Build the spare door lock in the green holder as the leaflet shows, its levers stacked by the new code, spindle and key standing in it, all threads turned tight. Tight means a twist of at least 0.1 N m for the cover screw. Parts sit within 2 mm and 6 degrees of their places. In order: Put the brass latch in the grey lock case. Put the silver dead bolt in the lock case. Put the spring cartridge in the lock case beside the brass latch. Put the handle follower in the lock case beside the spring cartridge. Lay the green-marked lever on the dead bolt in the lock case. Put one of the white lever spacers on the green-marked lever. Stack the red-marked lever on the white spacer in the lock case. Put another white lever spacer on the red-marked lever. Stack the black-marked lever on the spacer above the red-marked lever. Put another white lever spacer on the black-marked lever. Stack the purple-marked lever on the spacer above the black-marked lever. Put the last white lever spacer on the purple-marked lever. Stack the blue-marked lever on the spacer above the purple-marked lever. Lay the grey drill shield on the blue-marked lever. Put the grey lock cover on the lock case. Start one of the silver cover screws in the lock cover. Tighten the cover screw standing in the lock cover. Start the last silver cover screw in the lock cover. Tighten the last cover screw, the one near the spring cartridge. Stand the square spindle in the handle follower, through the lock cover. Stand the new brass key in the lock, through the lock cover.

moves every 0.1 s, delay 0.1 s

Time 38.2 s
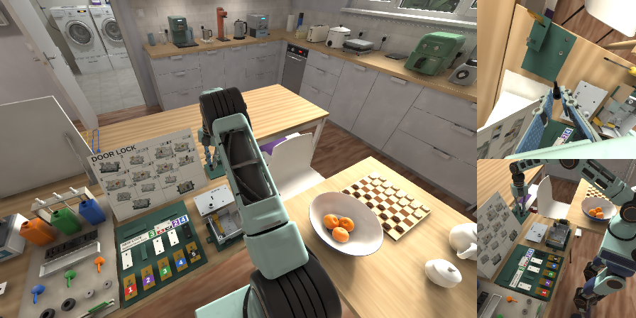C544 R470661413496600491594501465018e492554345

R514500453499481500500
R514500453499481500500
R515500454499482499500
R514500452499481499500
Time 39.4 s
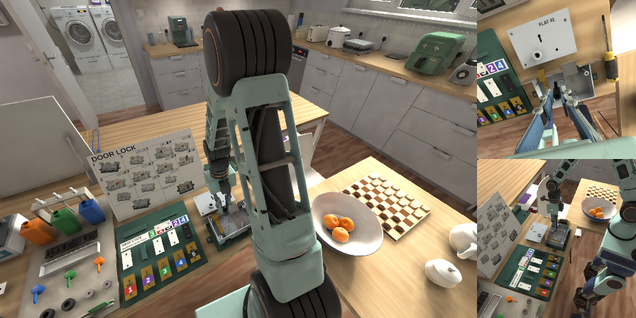C544 R488661352504600492588500547018e502518317

R508513475499490499500
R504518485499494500500
R502520492
R501515498
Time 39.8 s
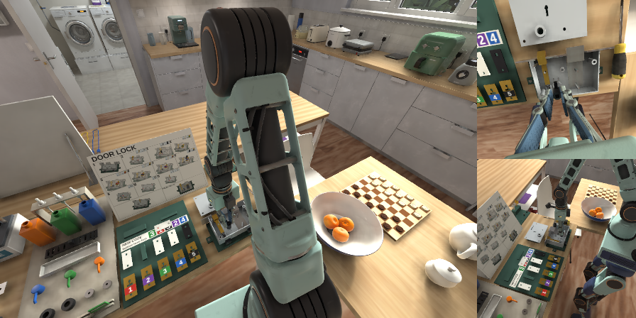C544 R491667342506599491581500558018e502517316

R500510500
R500505500
hold
hold
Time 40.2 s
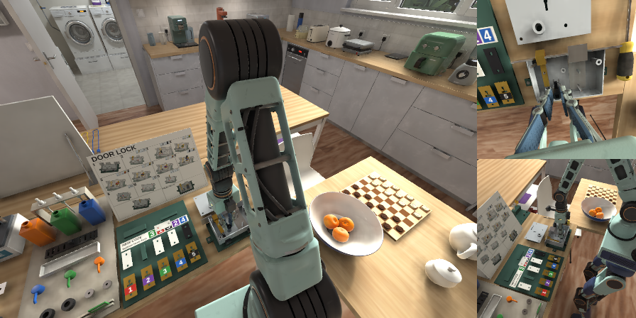C544 R491671342506599491581500558018e500520319

hold
R500501501500500499500
R501503501499501498500
R501507500
R500511500
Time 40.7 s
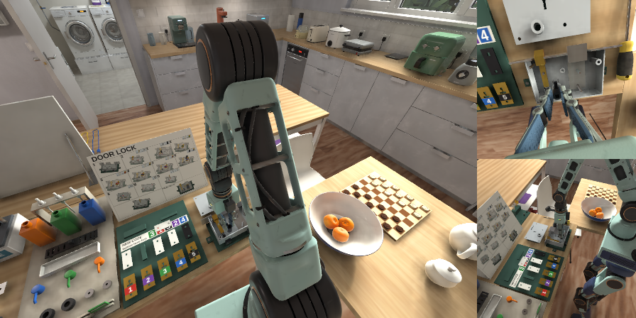C544 R491672342508599490582499557018e499521320

R500510500
R500506500
R500503500
hold
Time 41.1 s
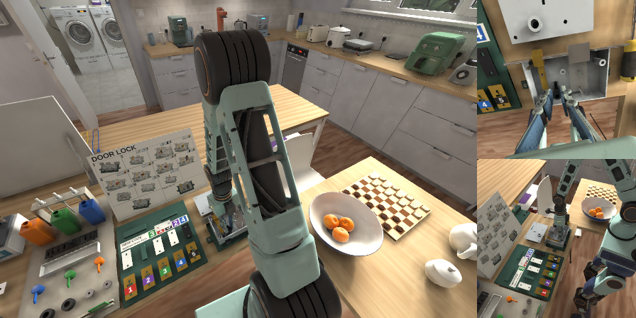C544 R491676342508599490582499557018e497524323

hold
hold
R500500500500500500510
R500500500500500500505
hold
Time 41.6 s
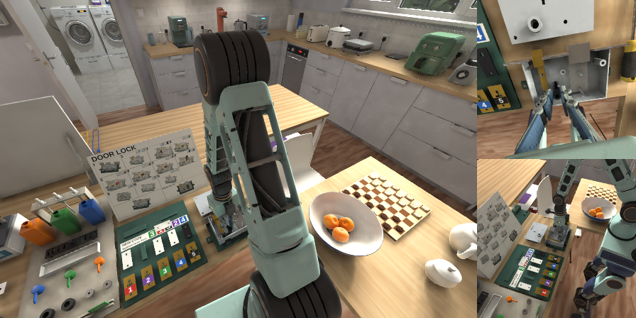C544 R491676342508599490582499557021e497524323

hold
R500495500
R500487500
R492481495501500500524
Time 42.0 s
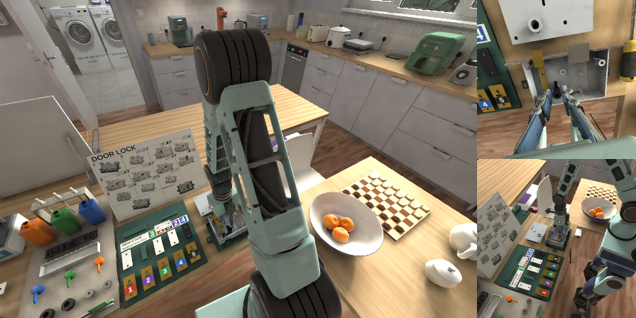C544 R491674342508599490582499557023e498523322

R479481487501501501500
R467486479501502501500
R460494474502502501500
R455499472502503502500
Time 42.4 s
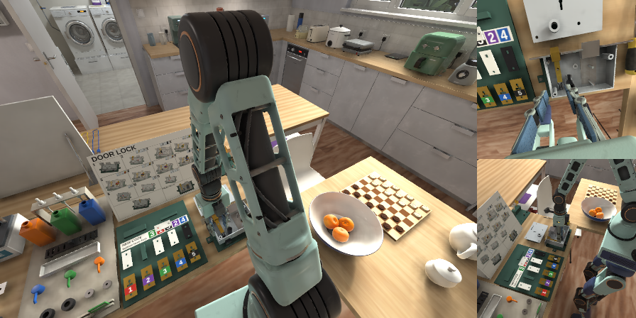C544 R481667336506600492583499556048e496518314

R452501470502503502500
R454500471502503502500
R454500471502503502500
R454500471502503502500
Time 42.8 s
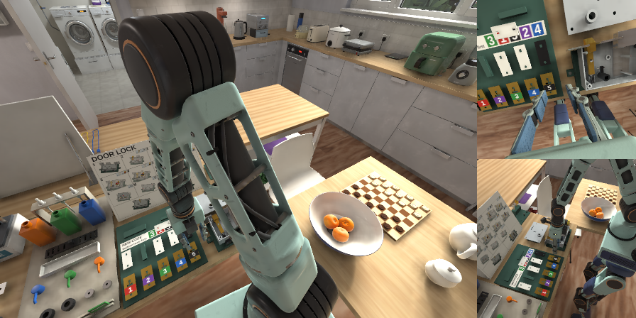C544 R460667323503600496585499552047e485517304

R454500472502502502500
R460502475502502502500
R465505478501502502500
R474510484
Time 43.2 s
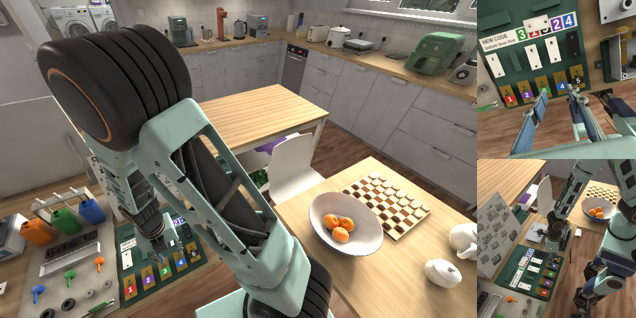C544 R442668312501600499587499549047e474519294

R483516490500501501500
R492516495
R497513498
R499507500
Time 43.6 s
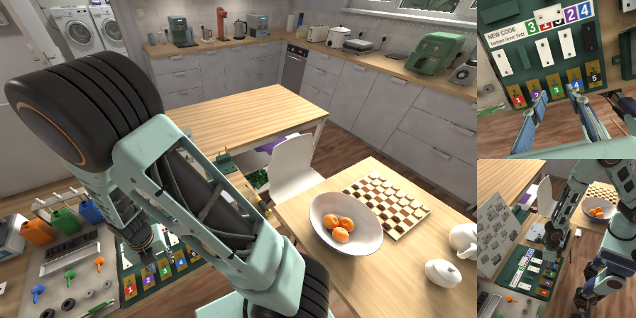C544 R435674308501600500588500548047e466524292

hold
hold
hold
R500506500500500500496
R500512500
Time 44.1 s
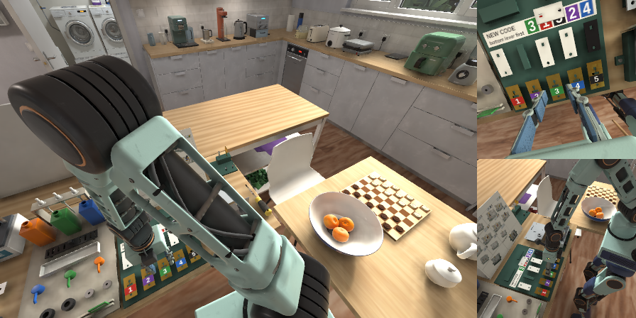C544 R435675308500600500588500548047e465525293

R499514501
R499514501
R500510500
R501506500
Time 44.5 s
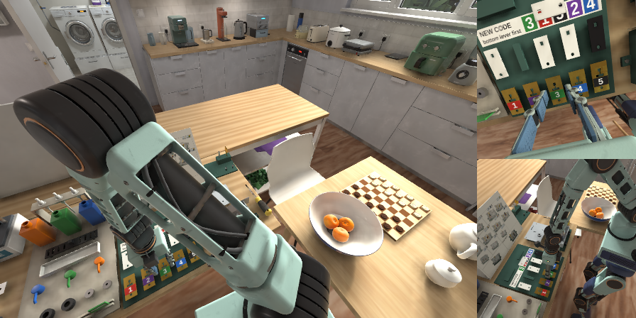C544 R435681308500600500588500548043e462529295

R500503500
hold
hold
R500500500500500500460
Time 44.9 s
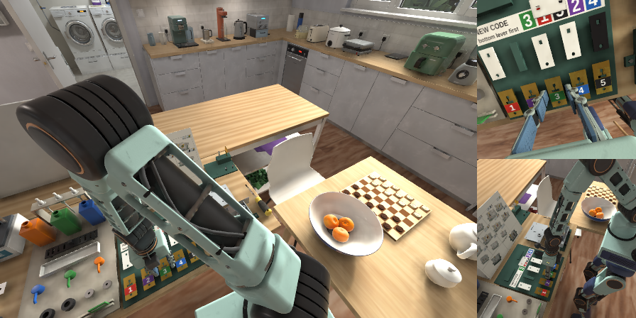C544 R435683308500600500588500548044e460530295

R500500500500500500460
R500500500500500500460
R500500500500500500462
hold
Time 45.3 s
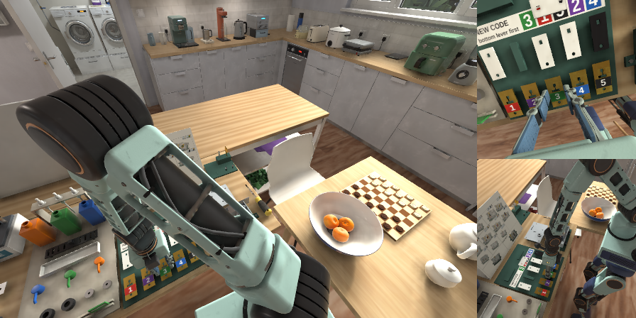C544 R435683308500600500588500548035e460530295

hold
hold
hold
R500492500
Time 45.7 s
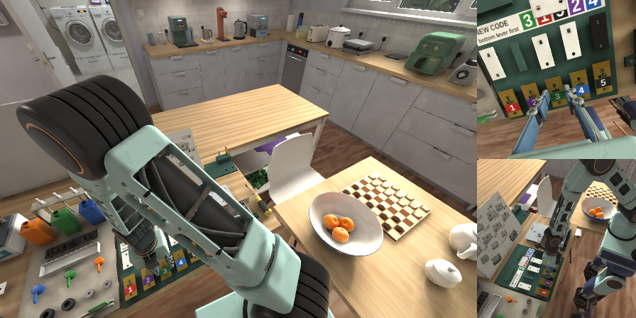C544 R435683308500600500588500548035e460530295

R501482500
R503471502
R508466505
R520472514
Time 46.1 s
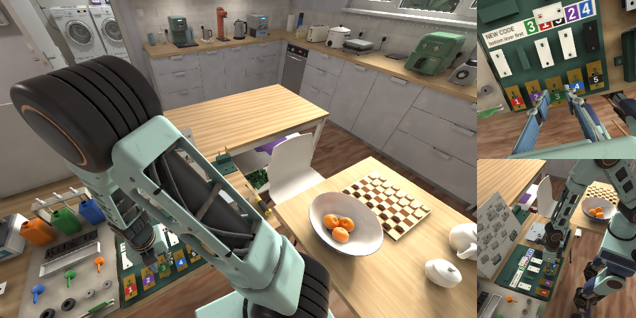C544 R436673309500600500588500548035e465525293

R532481522
R540491528500500500500
R543497529
R543500529
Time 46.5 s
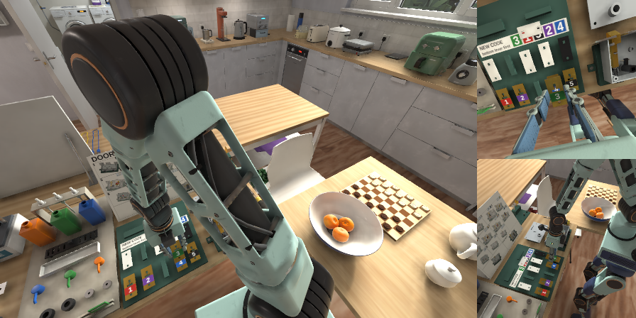C544 R450667319500600500588501548035e478517296

R543500529
R544500529
R544500530
R544500530501500500500
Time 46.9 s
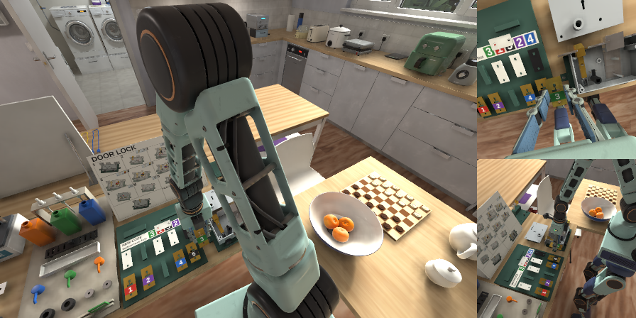C544 R469667331500600499588501548035e489516305

R543500530
R543500529
R542500528
R538500525
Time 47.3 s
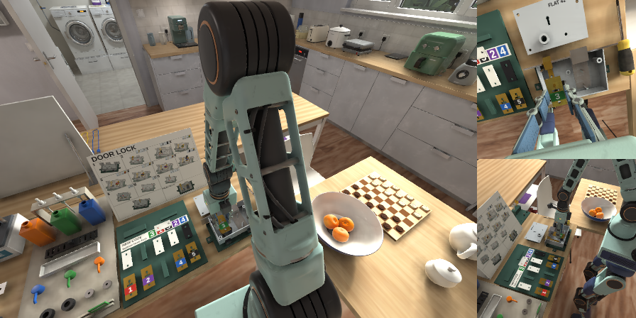C544 R488667343499600500588501548035e502516313

R531501521
R523504516
R516507511
R509508506
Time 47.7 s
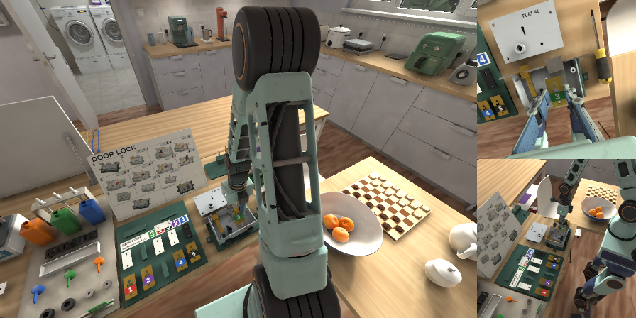C544 R501668352500600500588500548035e511517318

R503507502
R500504501
hold
hold
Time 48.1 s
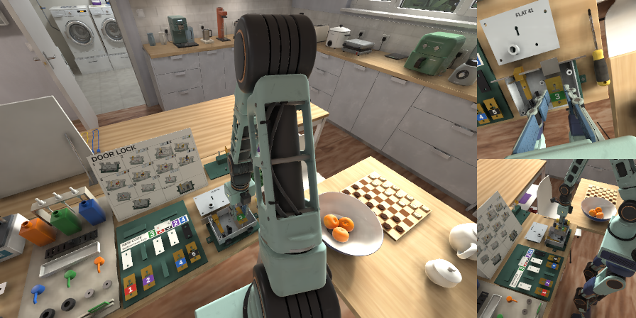C544 R502670353500600500588500548035e511519321

hold
R500501499
R500504499499500499500
R500509500
R499514500
R500517500
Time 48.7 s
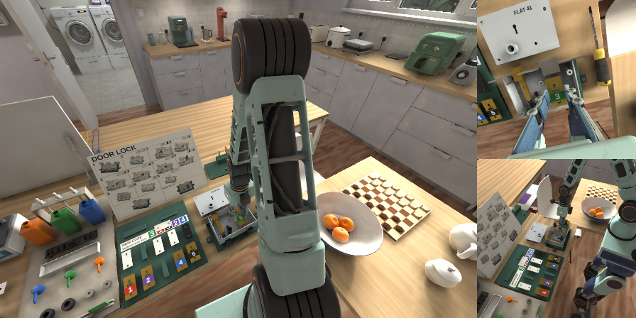C544 R502672353501600499588500548035e510521323

R500517500
R500514499
R500509500
hold
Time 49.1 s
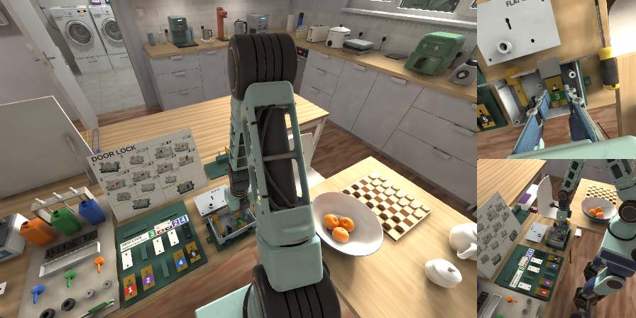C544 R502679353501600499588500548035e508526329

R500501500
hold
hold
R500500500500500500510
R500500500500500500505
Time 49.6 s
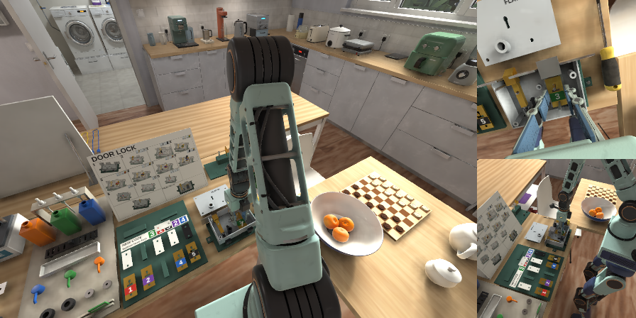C544 R502680353501600499588499548035e508527329

hold
hold
R500499500
R500492500
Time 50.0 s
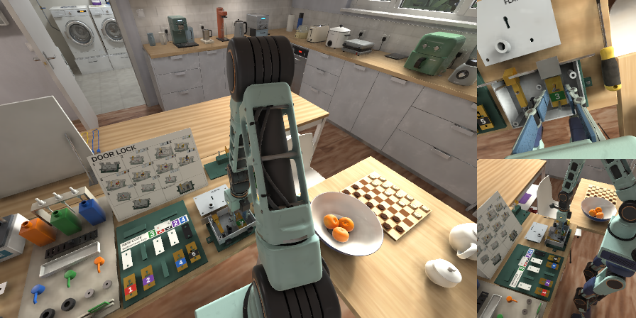C544 R502680353501600500588499548040e508527329

R499483500
R495473499
R488469497
R472478492
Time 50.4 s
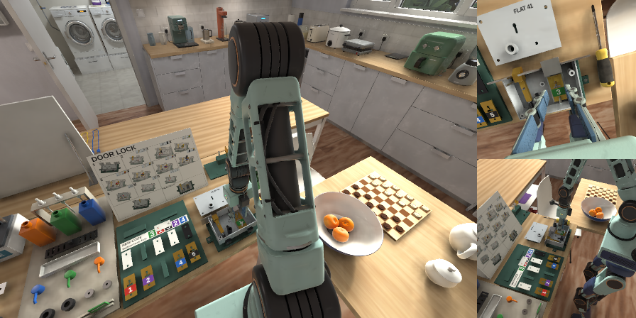C544 R501672352501600500588499548040e509522324

R456492488
R448499487
R447500487
R448500487
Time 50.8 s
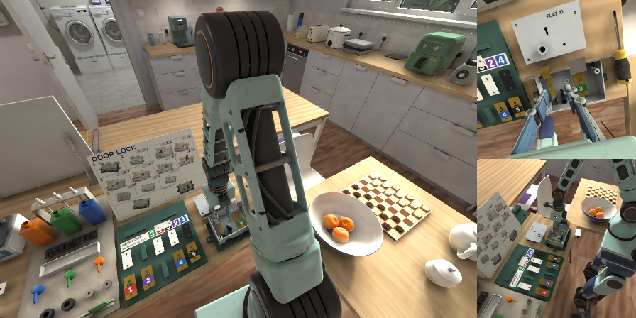C544 R482668348501600500588499548040e500518316

R449501487
R449501487500500501500
R449500486
R451499488
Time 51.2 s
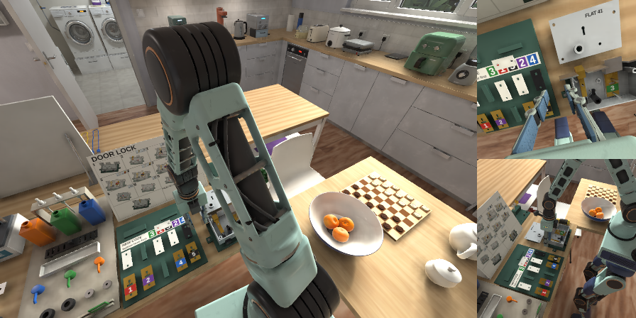C544 R460668342501600500588499548040e486520312

R453501488
R459504490500500501500
R468508492
R478513494
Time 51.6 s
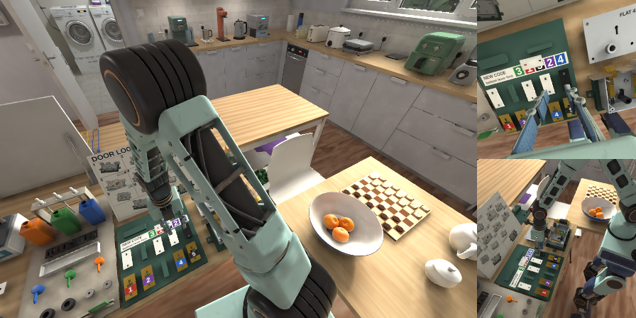C544 R441669338501600500588499548040e476524308

R488517497
R495515499
R498509500
hold
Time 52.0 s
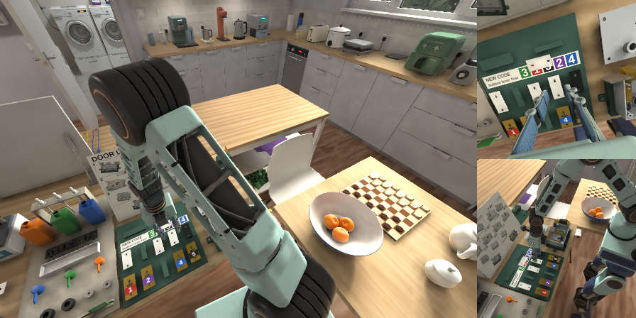C544 R436675336500600500588500548040e470529308

R500501500
hold
hold
R501506500500500500497
R501511500
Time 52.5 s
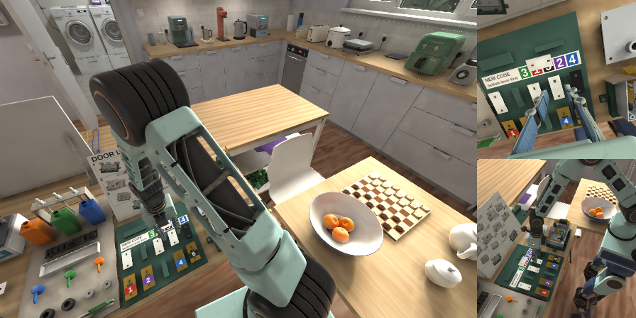C544 R435676336500600500588500548040e469530309

R500514501
R500513500
R500510500
R500506500
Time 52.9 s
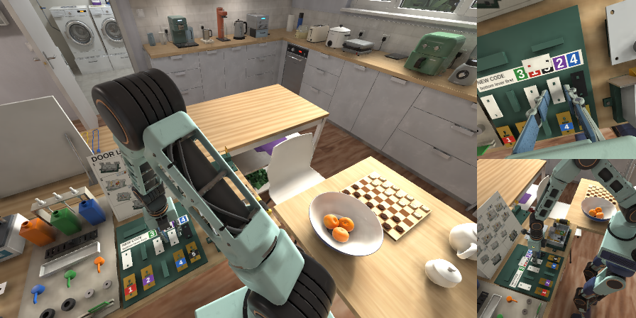C544 R436682336500600500588500548037e467534311

R500503500
hold
hold
R500500500500500500463
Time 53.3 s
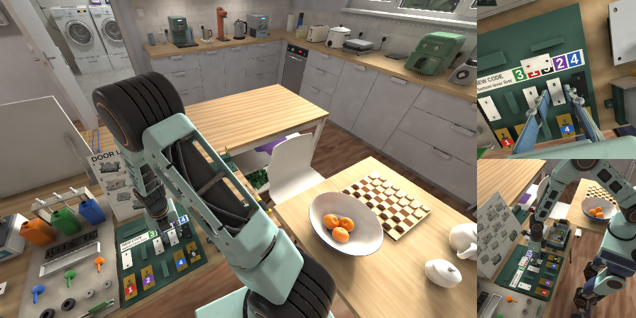C544 R436683337500600500588500548037e466535312

hold
hold
hold
hold
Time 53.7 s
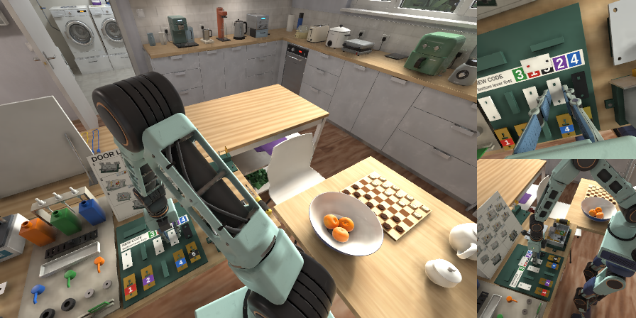C544 R436683337500600500588500548029e466535312

hold
hold
hold
R500492500
R501482500
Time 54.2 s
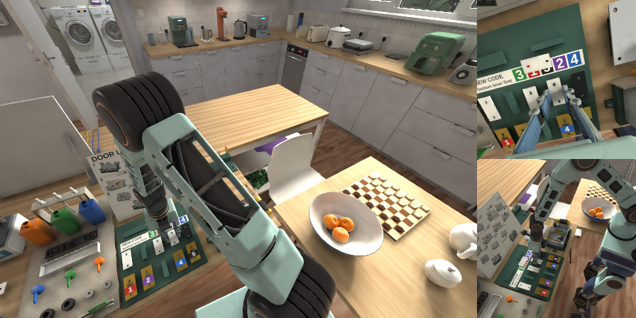C544 R436682337500600500588500548029e466535312

R504472501
R509466503
R523472506
R538481509
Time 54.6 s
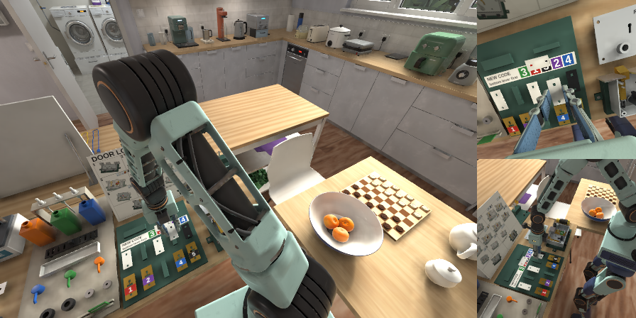C544 R439670337500600500588500548029e472527308

R547491512
R550497513
R551500513
R550501512
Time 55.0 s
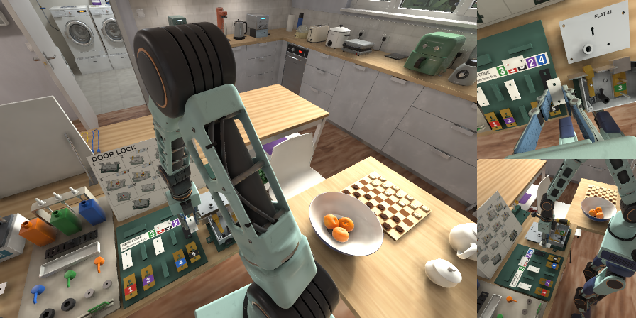C544 R459667342499600500588501548029e485520310

R551500513
R550500513
R549500512
R548500511
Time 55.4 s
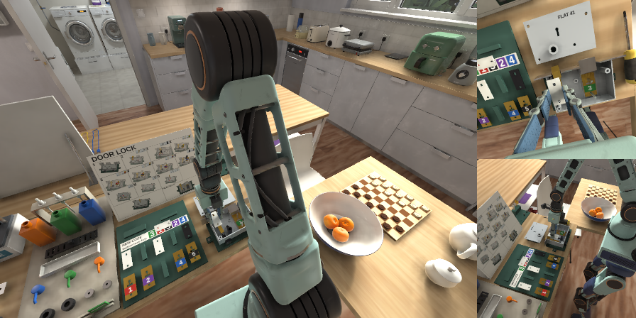C544 R481667347500600500588500548029e497518315

R543500510
R537501509
R527504508501500500500
R519508505
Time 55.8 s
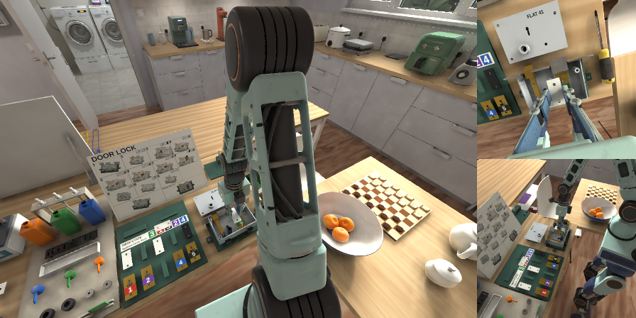C544 R499667351500600500588500548029e508517318

R510509502
R503507501
R501504501
hold
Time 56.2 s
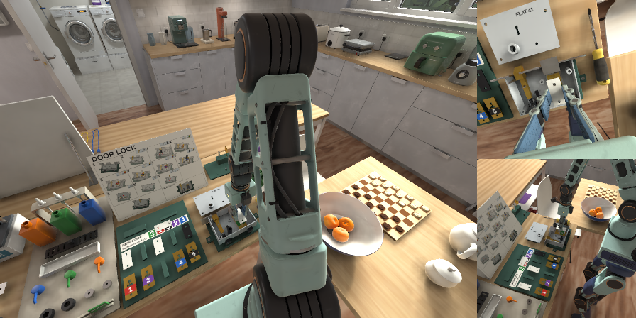C544 R503670352500600500588500548029e511519321

hold
hold
R499501500499500499500
R499504500
R499509500
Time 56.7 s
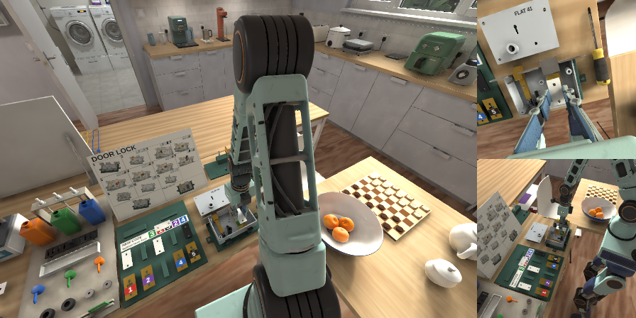C544 R503671353501600500588500548029e510519322

R500513500
R500515500
R500516500
R500513500
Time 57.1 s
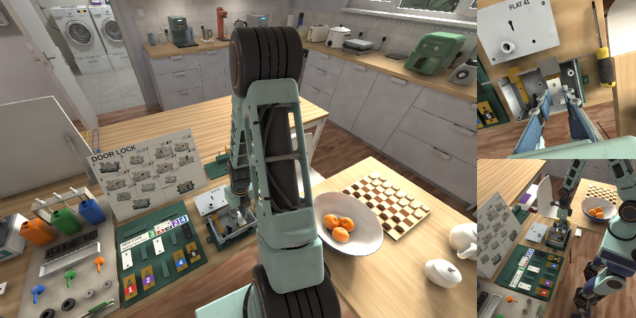C544 R503677352501600499588500548029e509523326

R500508500
hold
hold
R500500500500500500510
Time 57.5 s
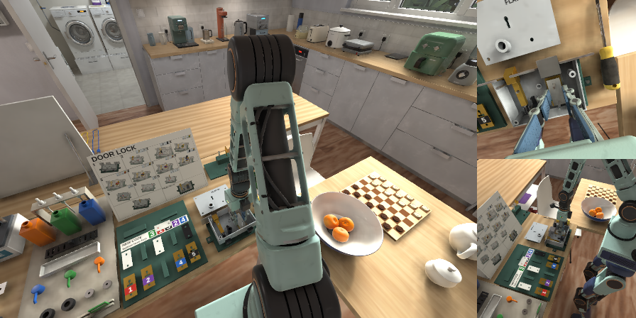C544 R503680352501600500588500548029e508526329

R500500500500500500505
hold
hold
R500499500
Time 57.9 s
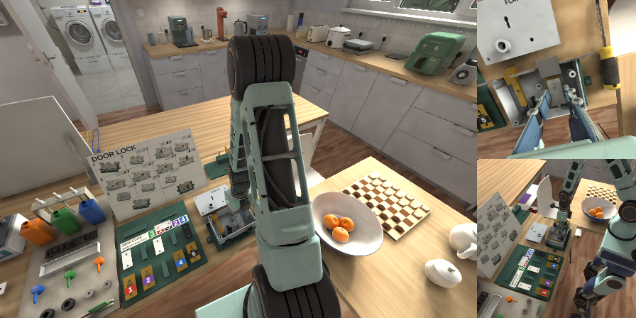C544 R503680352501600500588500548034e508526329

R500492500
R499482499500500500514
R494474495
R485471490
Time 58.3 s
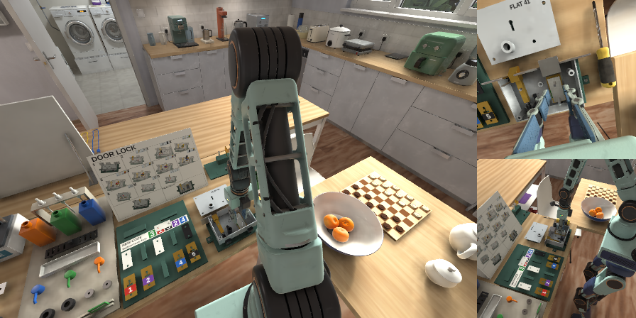C544 R502675352501600500588500548035e509523326

R471481482
R459494474
R453500471
R454500471
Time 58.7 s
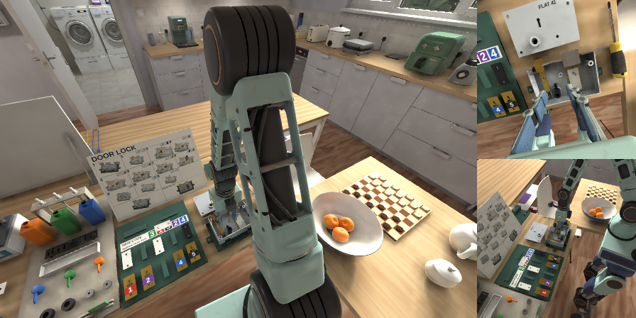C544 R488668343501600500588499548048e503517315

R454500470
R453500470
R453500470
R454500471
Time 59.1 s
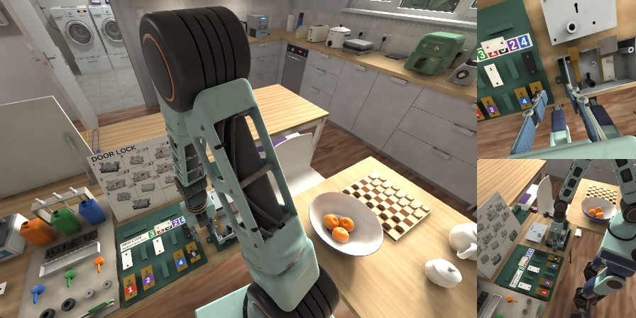C544 R468668331501600500588499548048e489517307

R454500470
R454500471
R454500470
R454500471
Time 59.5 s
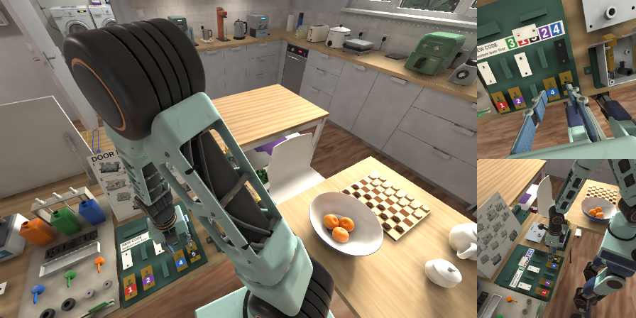C544 R447668318501600500588499548048e477518297

R454500470
R454501470
R455501472
R457501473
